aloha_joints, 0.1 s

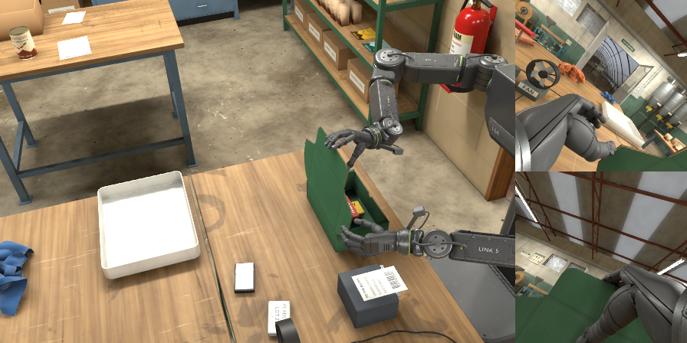R joints 93 33 -102 104 -26 -55 125, 650 -10 1048, 82 42 -38, 42 0 91, 81, tips 13 -11 103, 18 90 104, 3 89 105, -10 90 102, -23 90 84. L joints 76 52 -83 85 33 -3 134, 695 177 987, 37 -92 -14, -93 -38 -1, 30, tips 13 -18 104, 18 -60 105, 3 -60 105, -10 -61 102, -23 -63 92. Torso joints 616. Base. Camera 1092 974 1915, -16 -75 -64, -96 27 -6
[1.327, 0.906, -1.443, 1.478, 0.575, -0.045, 2.335, 0.37, 0.013, -0.018, 0.104, 0.018, -0.060, 0.105, 0.003, -0.060, 0.105, -0.010, -0.061, 0.102, -0.023, -0.063, 0.092, 1.620, 0.581, -1.785, 1.808, -0.454, -0.962, 2.176, 1.00, 0.013, -0.011, 0.103, 0.018, 0.090, 0.104, 0.003, 0.089, 0.105, -0.010, 0.090, 0.102, -0.023, 0.090, 0.084, 0.616, 0.000, 0.000, 0.000]

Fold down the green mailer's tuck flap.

[1.332, 0.906, -1.447, 1.477, 0.577, -0.045, 2.336, 0.37, 0.013, -0.018, 0.104, 0.018, -0.060, 0.105, 0.004, -0.060, 0.105, -0.010, -0.061, 0.102, -0.023, -0.063, 0.092, 1.611, 0.600, -1.788, 1.873, -0.453, -1.008, 2.158, 1.00, 0.013, -0.011, 0.104, 0.018, 0.088, 0.104, 0.003, 0.090, 0.105, -0.010, 0.090, 0.102, -0.023, 0.085, 0.087, 0.615, 0.000, 0.000, 0.000]
